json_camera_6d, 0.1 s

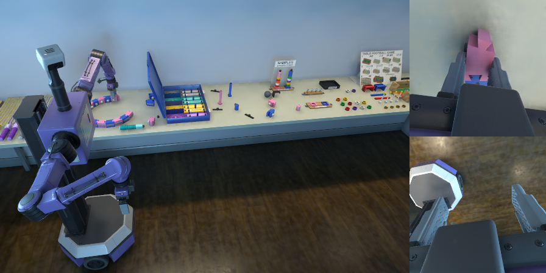R -336 278 1199, -3 77 63, 16 63 -76, 94. L -723 -327 2234, -3 78 63, -2 63 -78, 35. Base. Camera 1234, 3 -77 -63
{"right": {"position": [-0.336, 0.278, 1.199], "rotation": [0.987, -0.080, 0.138, 0.158, 0.630, -0.760], "gripper": 0.094}, "left": {"position": [-0.723, -0.327, 2.234], "rotation": [0.999, 0.033, 0.005, -0.017, 0.629, -0.777], "gripper": 0.035}, "base": [0.000, 0.000, 0.000]}

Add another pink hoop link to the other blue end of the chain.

{"right": {"position": [-0.336, 0.278, 1.199], "rotation": [0.987, -0.081, 0.137, 0.158, 0.630, -0.760], "gripper": 0.094}, "left": {"position": [-0.723, -0.322, 2.238], "rotation": [0.999, 0.033, 0.004, -0.018, 0.632, -0.775], "gripper": 0.000}, "base": [0.000, 0.000, -0.001]}
